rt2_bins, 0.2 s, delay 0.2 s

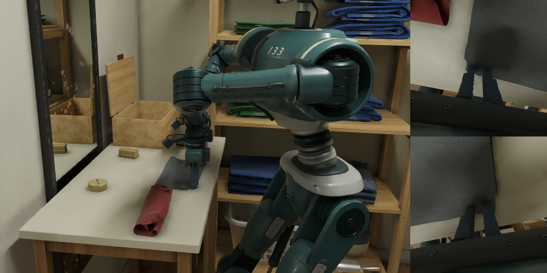R 219 -302 15, -9 3 -100, -36 -93 1, 16. L 278 -132 14, 0 -1 -100, -31 -95 1, 15. Base. Camera 527 1045 542, -22 -93 -30, -97 22 2

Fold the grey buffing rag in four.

0 128 129 128 126 127 128 232 128 127 128 128 127 128 233 128 128 128
